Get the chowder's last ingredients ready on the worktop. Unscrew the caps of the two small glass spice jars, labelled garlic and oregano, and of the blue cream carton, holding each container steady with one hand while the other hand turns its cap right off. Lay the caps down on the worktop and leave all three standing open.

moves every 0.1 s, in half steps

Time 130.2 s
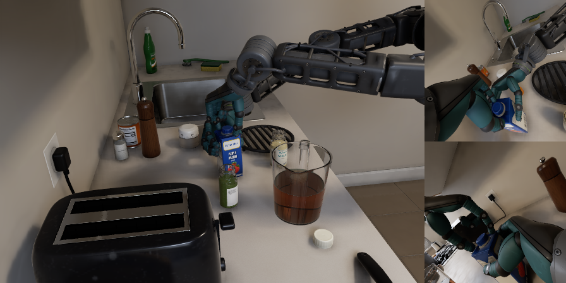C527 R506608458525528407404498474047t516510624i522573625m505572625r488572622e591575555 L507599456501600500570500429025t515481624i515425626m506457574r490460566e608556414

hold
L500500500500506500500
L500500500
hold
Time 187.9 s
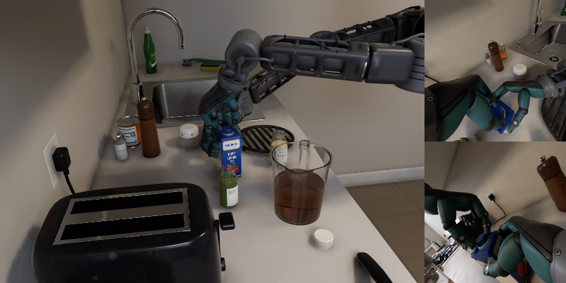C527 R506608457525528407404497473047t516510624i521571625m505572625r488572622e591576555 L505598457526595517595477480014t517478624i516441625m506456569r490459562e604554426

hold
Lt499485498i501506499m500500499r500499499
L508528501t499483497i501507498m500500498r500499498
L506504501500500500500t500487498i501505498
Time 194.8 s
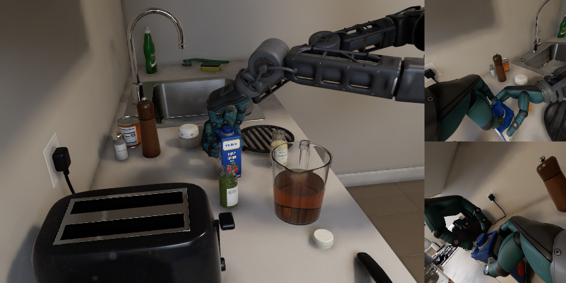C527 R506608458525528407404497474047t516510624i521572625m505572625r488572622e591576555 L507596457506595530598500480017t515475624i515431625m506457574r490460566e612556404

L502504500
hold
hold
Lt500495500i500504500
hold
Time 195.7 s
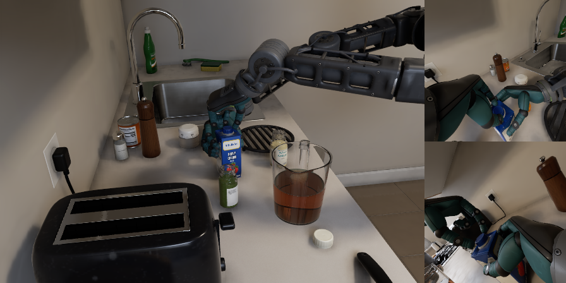C527 R506608457525528407404497474047t516510624i521572625m505572625r488572622e591576555 L507596456506595530598500480012t515473625i515435625m506457574r490460566e612556404

L502506500t500495499i500503499m500500499r500500499
L502510500t500494499m500500497r500500498
L502510500i500504499r500500497
Li501503499m500500497r500500497
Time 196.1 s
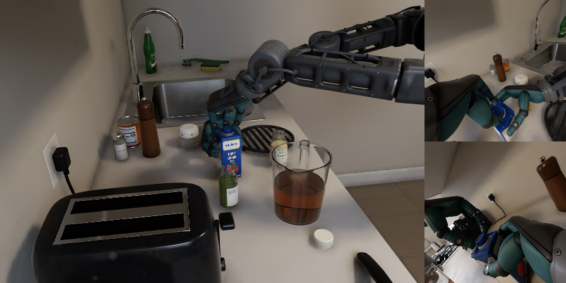C527 R506608457525528407404497474047t516510624i521572625m505572625r488572622e591576555 L507597456506595530598500480011t515472624i515436625m506456571r490460563e612556404

L504510501m500500497r500499498
Lr500499498
hold
Lt500494499m500500499
Lr500500499
hold
L502510502m500500499
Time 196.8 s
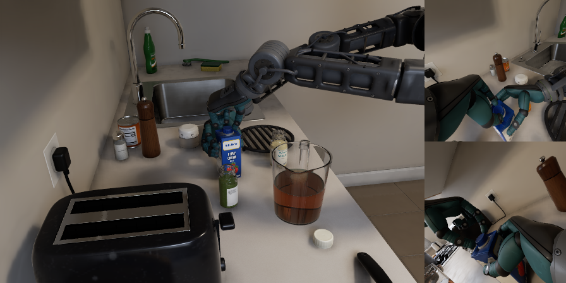C527 R506608458525528407404497474047t516510624i521572625m505572625r488572622e591576555 L507597456506595530598500480010t515471624i516435625m506456568r490459560e612557404

hold
hold
L504510501
hold
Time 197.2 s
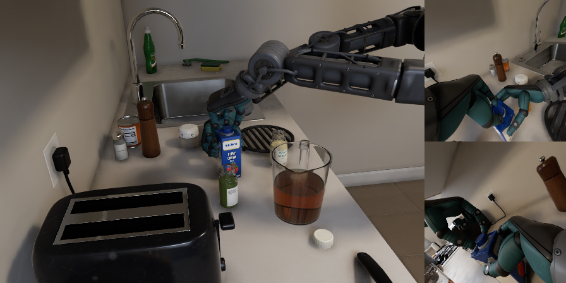C527 R506608458525528407404497474047t516510624i521572625m505572625r488572622e591576555 L507597456506595530598500480011t515472625i516435625m506456567r490459560e612557404

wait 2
L504512503t500492498i500507499
L504518503
L504522501m500500501
L506522501t500491498
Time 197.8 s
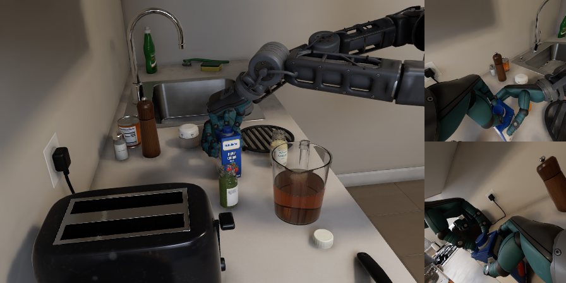C527 R506608458525528407404497474047t516510624i521572625m505572625r488572622e591576555 L507598456506595530598500480011t515472624i515435625m506457568r490459560e612557404

L506522501t500489498i501508498
L506522503t500488497i501509497m500499499r500499499
L508524503t501487497i502510497
L508524503t501486496i502511497m500499498r500499498
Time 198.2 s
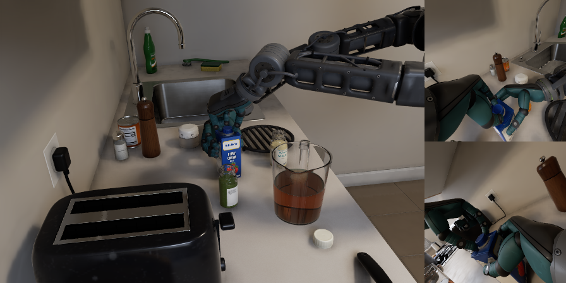C527 R506608457525528407404497474047t516510624i521572625m505572625r488572622e591576555 L507598456505595530598501480011t516472624i516435625m506456567r490458559e612557404

hold
Lt500484496i501513497m500500498r500500498
Lt501483496i502515496m500500498r500499498
hold
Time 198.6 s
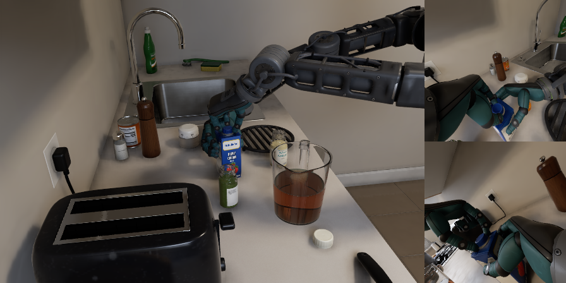C527 R506608457525528407404497474047t516510624i521572625m505572625r488572622e591576555 L507599456506595530598500480011t515471624i516435625m506455565r490458557e612558403

L506518501
L504504503500500500500t501481494i502519494
L504508503t501480493i502520493m500500501r500501501
L502508502500500498500t502479493i503521493r500501502
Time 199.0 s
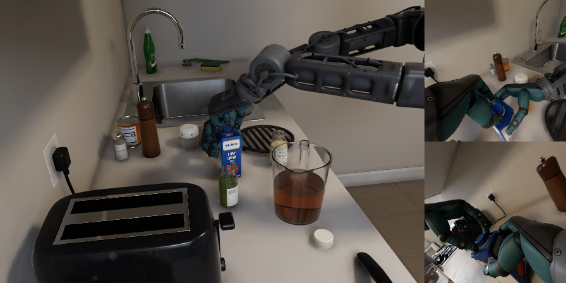C527 R506608458525528407404497474047t516510624i521572625m505572625r488572622e591576555 L507599456505595530598501480010t515471624i515435625m507455564r490457557e613558403

L500506500t503478493i504522493
L500504502t503476492i504523492m500500501
L502502502
Lt502474491i502524491
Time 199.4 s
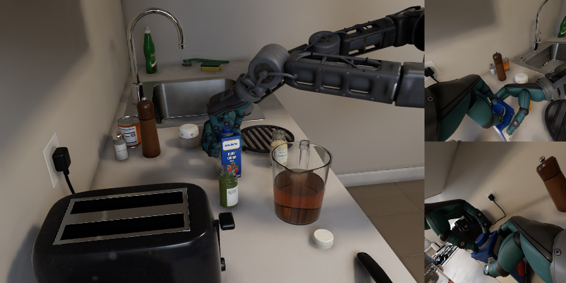C527 R506608458525528407404497474047t516510624i521572625m505572625r488572622e591576555 L507598456506595530598500480010t515471624i517436625m506455566r490458558e612558404

R504512501 Lt503473490i503525490
Lt504471489i504526489
hold
Lt503470488i499528487m500500499r500500499
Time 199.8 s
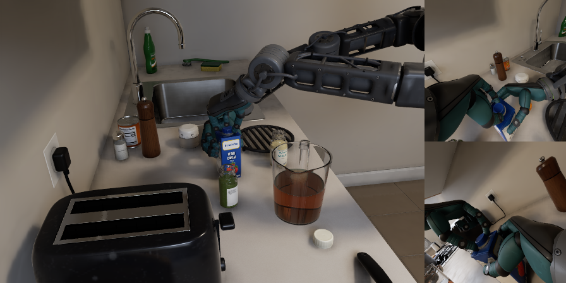C527 R506608458524528407403497474047t516510624i521572625m505572625r488572622e591576555 L507599456506595530598500481010t517471624i523436625m507455566r490458558e612558404

Lt503469487i498529486
hold
Lt506467486i505530487m500500499
Lt507465485i506531486r500499499
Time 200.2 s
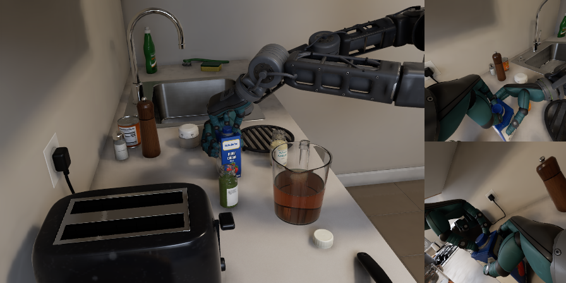C527 R506608458524528407404497474047t516510624i521572625m505572625r488572622e591576555 L507599457506595530598500480010t514471624i515436625m507455564r490458557e612558404

hold
Lt507464484i506533485m500500499
hold
L502502500500486500500
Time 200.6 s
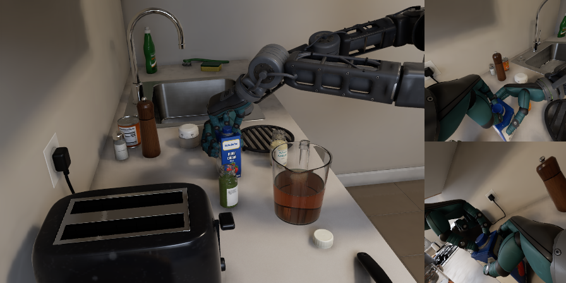C527 R506608458524528407404497474047t516510624i521572625m505572625r488572622e591576555 L507599456506595530598500481010t515471624i516436625m507455563r490457557e612558404

L504502503500462500500
L503502505500442500500
L503504505500430498500
L503504509500424498500t511464484i505533484r500500499e497458516
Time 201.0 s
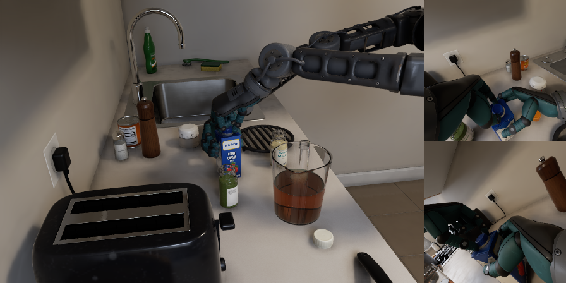C527 R506608458525528407404497474047t516510624i521572625m505572625r488572622e591576555 L507598457494595531598499521009t509470624i517437625m507455563r490457557e614553402

R504510501 L501504508500420500500e488460532
L499506506498422500500t517464484m500499499e482470545
L499506506498428500500
L497506504500442500500t524465484i505530485
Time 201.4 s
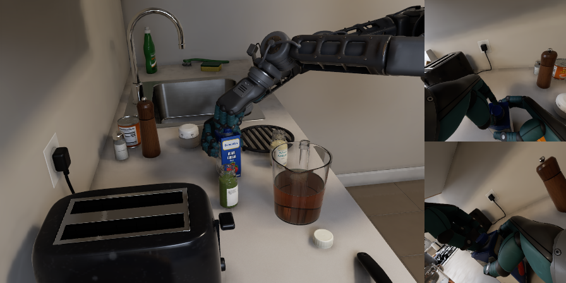C527 R505608458525528407404498473047t516510624i521572625m505573625r488573622e591575555 L506598457480595523575500566005t501467622i517439625m507455562r490457556e611546409

R504512499 L499508504500468500500t527465484
L499506504
Rt497538490i500477493m499488496 Lt512468486i506530485
R517514485t500537491i499476494m500488497r501493498
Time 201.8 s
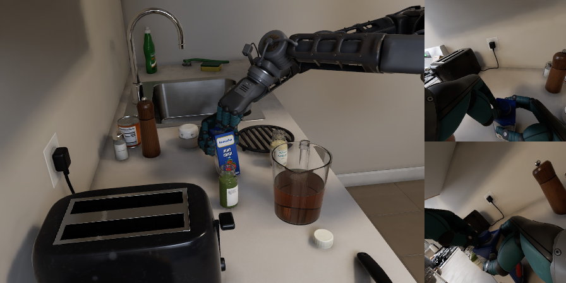C527 R504608460523528407403498475046t519514624i521576626m504575626r487574623e591575555 L506598457478595521569500572000t517458621i517449621m507455562r490457556e610546412

L502502500t503475488i505521489
Lt505479489i504522488
Lt506479489i505523487
Li505524486
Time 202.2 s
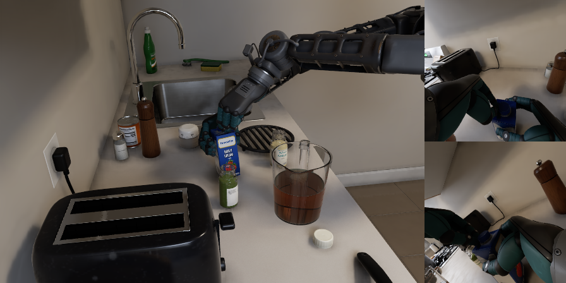C527 R504608459523528407403497475046t520513624i521575625m504575626r488573622e591575555 L506598456478595521569500573000t511453619i517448622m507455562r490457556e610546411

Lt507479489i505525486
L502502500500500500500
hold
Li506524486
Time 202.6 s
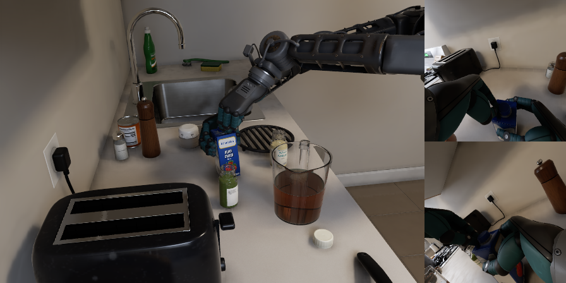C527 R504608459524528407403497475046t520513624i521575625m504575626r488573622e591576555 L507598455477595520568501573000t510453619i517449622m507455562r490457556e610546411

Lt508479488
Lt508480488i506522487
L501502508t507482490i506520488m500500501
L497504516t505498497i503506496m500502503r500501503
